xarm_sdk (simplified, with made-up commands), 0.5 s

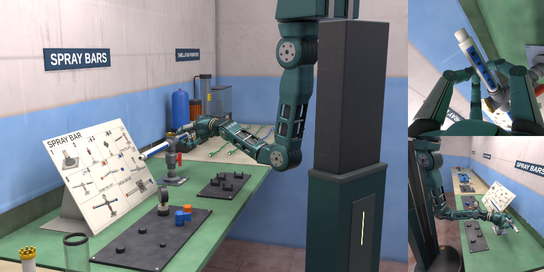R 607 87 173, 81 49 -32, -59 65 -49, 12, tips 0 -5 152, 27 16 151, -5 3 151. Base. Camera -785 1038 504, 78 -60 -20, -61 -79 -1
arm.set_servo_cartesian([606.9, 86.8, 173.3, -123.0, 54.4, -86.5])
arm.set_gripper_position(67)
arm.move_thumb(0.0, -5.5, 152.2)
arm.move_index(27.0, 15.6, 151.5)
arm.move_middle(-4.9, 2.8, 151.1)
base.move(0.0, 0.0, 0.0)

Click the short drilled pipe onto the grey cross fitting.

arm.set_servo_cartesian([604.5, 90.0, 173.1, -123.5, 54.9, -86.4])
arm.set_gripper_position(255)
arm.move_thumb(0.0, 31.4, 120.2)
arm.move_index(-17.9, -10.4, 115.5)
arm.move_middle(34.0, -20.1, 104.2)
base.move(-0.3, 0.0, 0.2)
